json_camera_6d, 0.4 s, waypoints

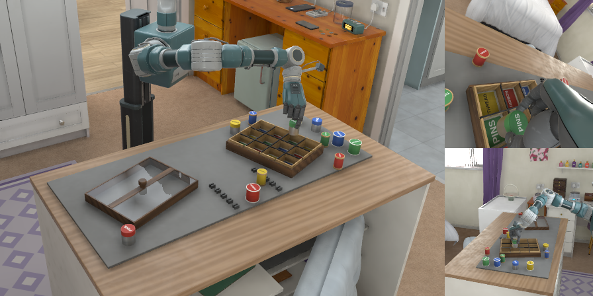R 255 -91 1814, -4 86 52, 11 52 -85, 19, tips 15 23 124, 14 70 125, 6 45 62, -10 42 56, -22 42 51. Base. Camera 1913, 4 -85 -52
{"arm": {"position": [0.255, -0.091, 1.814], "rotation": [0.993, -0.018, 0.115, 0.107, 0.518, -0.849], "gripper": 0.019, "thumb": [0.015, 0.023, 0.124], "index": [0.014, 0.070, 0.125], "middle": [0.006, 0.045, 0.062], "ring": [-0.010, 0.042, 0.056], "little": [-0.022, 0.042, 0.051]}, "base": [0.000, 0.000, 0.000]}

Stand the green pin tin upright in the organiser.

{"arm": {"position": [0.254, -0.074, 1.823], "rotation": [0.992, -0.023, 0.122, 0.116, 0.517, -0.848], "gripper": 0.004, "thumb": [0.016, 0.039, 0.121], "index": [0.017, 0.054, 0.122], "middle": [0.006, 0.044, 0.063], "ring": [-0.010, 0.042, 0.057], "little": [-0.022, 0.042, 0.051]}, "base": [0.000, 0.000, 0.000]}
